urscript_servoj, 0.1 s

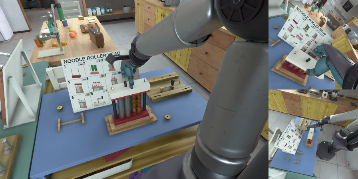R joints 96 -9 101 118 13 20 -3, 495 82 253, 6 2 -100, 100 3 6, 64, tips 15 7 125, 21 86 126, 4 86 126, -12 86 122, -26 83 111. Torso joints 666. Base. Camera -56 237 645, 75 -25 -61, -33 -94 -3
servoj([1.6668, -0.1516, 1.7708, 2.0679, 0.2277, 0.3411, -0.0497])
rq_move(85)
set_thumb([0.015, 0.007, 0.125])
set_index([0.021, 0.086, 0.126])
set_middle([0.004, 0.086, 0.126])
set_ring([-0.012, 0.086, 0.122])
set_little([-0.026, 0.083, 0.111])
set_torso([0.666])
set_base([0.000, 0.000, 0.0000])

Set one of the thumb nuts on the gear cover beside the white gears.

rq_move(23)
set_thumb([0.015, -0.007, 0.124])
set_index([0.023, 0.100, 0.125])
set_middle([0.005, 0.099, 0.126])
set_ring([-0.011, 0.050, 0.099])
set_little([-0.023, 0.056, 0.102])
